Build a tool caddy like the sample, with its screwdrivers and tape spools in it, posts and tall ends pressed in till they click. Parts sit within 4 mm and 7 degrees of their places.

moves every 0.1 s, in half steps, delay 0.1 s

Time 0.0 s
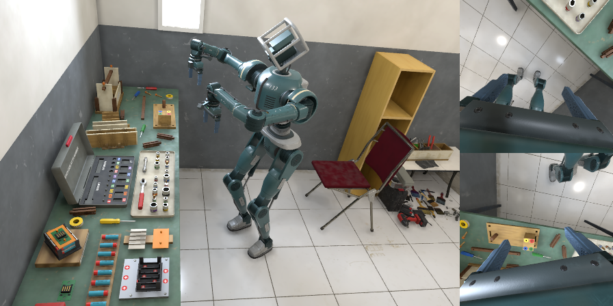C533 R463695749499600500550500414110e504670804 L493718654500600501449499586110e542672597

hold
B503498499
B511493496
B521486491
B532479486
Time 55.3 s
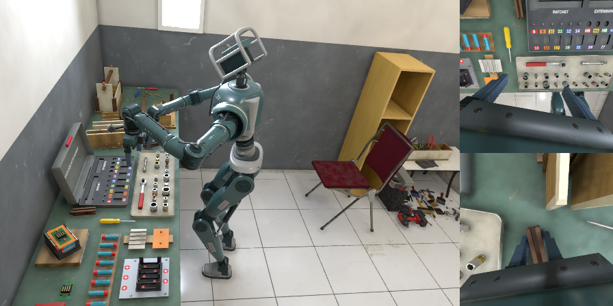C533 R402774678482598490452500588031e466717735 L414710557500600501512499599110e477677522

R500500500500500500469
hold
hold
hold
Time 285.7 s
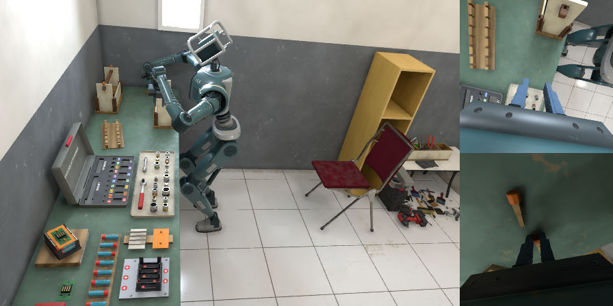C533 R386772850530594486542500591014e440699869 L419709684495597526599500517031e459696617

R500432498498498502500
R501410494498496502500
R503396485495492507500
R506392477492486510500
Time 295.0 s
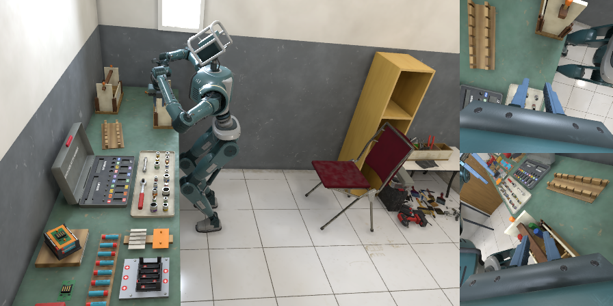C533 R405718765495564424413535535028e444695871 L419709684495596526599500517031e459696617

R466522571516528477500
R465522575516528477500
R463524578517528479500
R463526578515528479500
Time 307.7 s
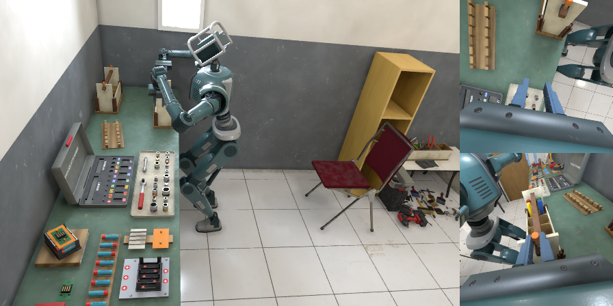C533 R406719810515542410401500484014e471698878 L419709684495596526599500517031e459695617

R500514500
R500500500
R498496502
hold
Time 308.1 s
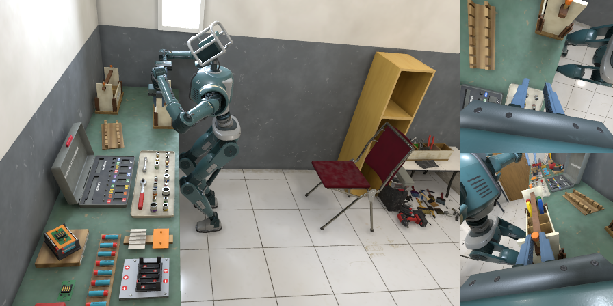C533 R406719810515542410401501484014e471698878 L419709684495597526599500517031e459696617

hold
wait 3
R498500500506502501500
R500502498513502502500
hold
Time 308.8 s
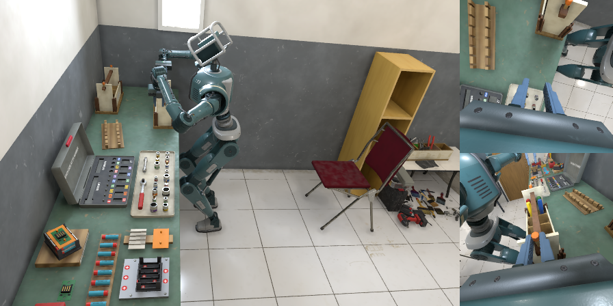C533 R406719810514544411401501485014e470698878 L419709684495597526599500517031e459695617

R500504500
R500508502
R500512502
R500512500
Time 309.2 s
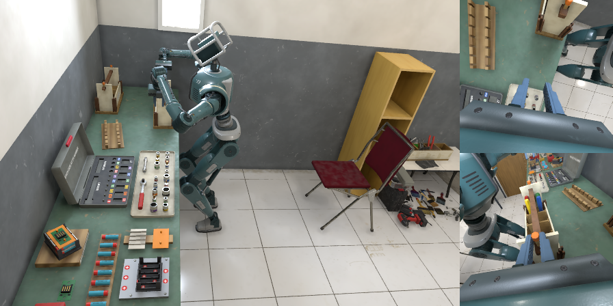C533 R406720810514547413401501485014e471698878 L419709684495597526599500517031e459695617

R500514500
R500512500
R500508500
hold
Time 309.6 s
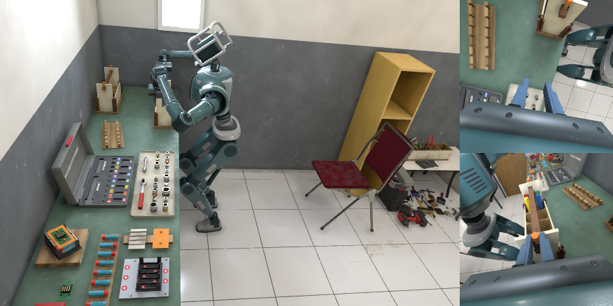C533 R406722810514547413401501485014e471698878 L419709684495597526599500517031e459695617

hold
hold
R500500502500500500511
hold
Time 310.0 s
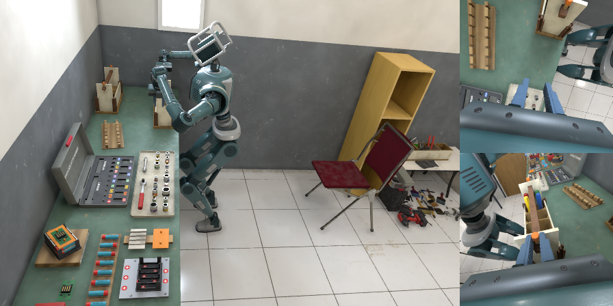C533 R406723810514547413401501485020e471698878 L419709684495597526599500517031e459695617

hold
hold
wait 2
R497484509
R495468519502500500500
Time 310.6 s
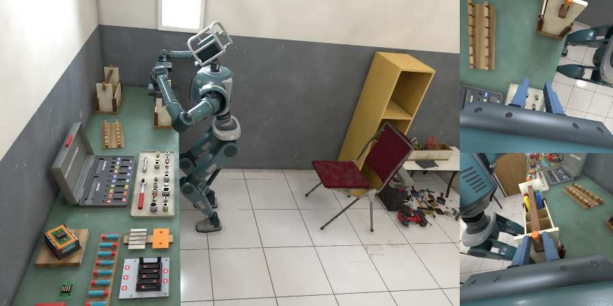C533 R406722811514547413401501485025e471698878 L419709684495597526599500517031e459695617

R489456530506500501500
R484456535513500502535
R474468535523500504500
R465486533534500506500
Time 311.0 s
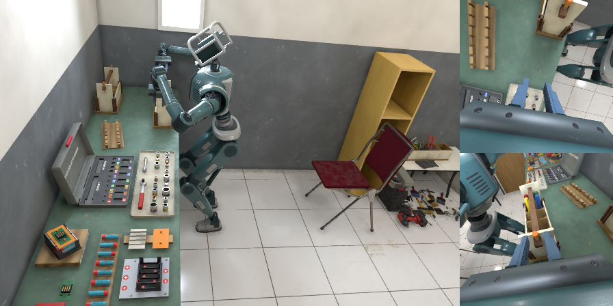C533 R403713818513555417401501485039e468698878 L419709684495597526599500517031e459695617

R455496532540500507500
R449500534540500505500
R445500534540500505500
R443500533540500507500
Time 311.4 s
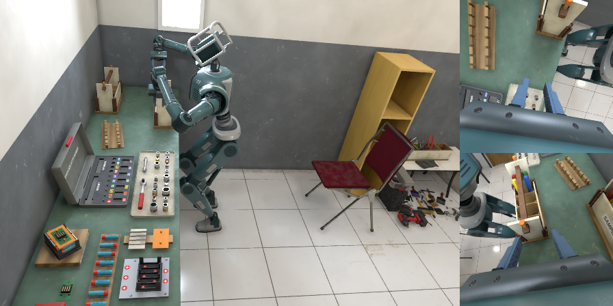C533 R393713825510576436401501485060e456696875 L419709684495597526599500517031e459695617

R443500533540500507500
R446498530538500507500
R454494527538498507500
R463488523538498507500
